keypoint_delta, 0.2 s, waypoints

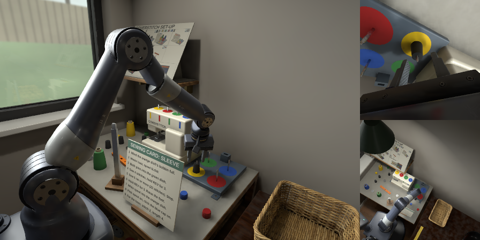R 84 434 743, -2 95 30, -100 1 -9, 48. Base. Camera 520, 1 33 94, 100 -4 0

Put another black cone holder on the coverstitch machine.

R440468496500505483500503493 B500500500
